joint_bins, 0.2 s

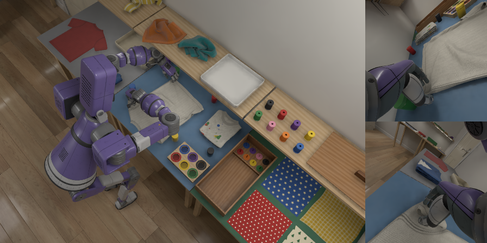R joints 112 7 -105 100 66 -37 15, 374 194 752, 0 6 -100, 4 100 6, 34, tips 15 22 125, 21 71 126, 4 71 126, -12 72 122. L joints 107 30 -84 42 120 -58 -76, 673 183 750, 9 -1 -100, -30 95 -4, 34, tips 15 -22 124, 21 -71 125, 4 -71 125, -13 -72 122. Torso joints 320. Base. Camera -7 -773 2353, 30 36 -88, 78 -62 1

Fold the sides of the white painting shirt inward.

126 128 126 127 125 129 127 91 128 128 128 128 128 128 128 128 128 128 128 128 123 138 126 150 121 149 143 91 128 128 128 128 128 128 128 128 128 128 128 128 128 128 128 128
